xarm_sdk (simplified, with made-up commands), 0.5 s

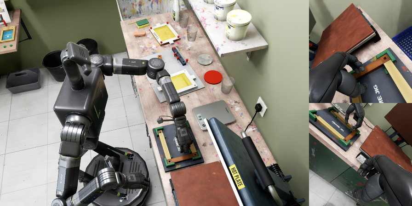R 300 -362 142, 0 0 -100, 91 42 0, 39, tips 15 20 124, 21 74 125, 4 74 125, -12 74 122, -27 76 109. L 501 -115 83, 0 -2 -100, -39 92 -1, 30, tips 15 -24 125, 24 -69 125, 6 -69 125, -10 -40 66, -22 -39 59. Base. Camera 492 -830 1383, -10 61 -79, 99 10 -5
right.set_servo_cartesian([299.5, -362.0, 141.9, 179.9, -0.2, 114.8])
right.set_gripper_position(344)
right.move_thumb(15.2, 19.8, 124.1)
right.move_index(21.0, 73.6, 125.1)
right.move_middle(4.1, 73.7, 125.1)
right.move_ring(-12.4, 74.2, 121.7)
right.move_little(-27.5, 76.4, 109.2)
left.set_servo_cartesian([500.6, -115.4, 83.1, -179.2, -0.4, -156.8])
left.set_gripper_position(264)
left.move_thumb(14.8, -24.2, 124.6)
left.move_index(23.8, -69.3, 125.2)
left.move_middle(6.2, -68.9, 125.0)
left.move_ring(-9.7, -39.8, 65.9)
left.move_little(-21.7, -39.4, 59.2)
base.move(0.0, 0.0, 0.0)

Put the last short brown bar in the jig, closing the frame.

right.set_servo_cartesian([299.1, -361.5, 141.9, 179.9, -0.1, 114.8])
right.set_gripper_position(345)
right.move_thumb(15.4, 19.7, 124.2)
right.move_index(20.9, 74.3, 125.4)
right.move_ring(-12.4, 74.0, 121.7)
right.move_little(-27.4, 76.2, 109.2)
left.set_servo_cartesian([469.5, 5.1, 102.6, -179.8, -0.5, -143.6])
left.set_gripper_position(265)
left.move_thumb(15.0, -24.7, 124.6)
left.move_index(23.7, -69.1, 125.2)
left.move_middle(6.2, -68.8, 125.0)
left.move_ring(-9.7, -39.8, 65.7)
left.move_little(-21.6, -39.5, 59.4)
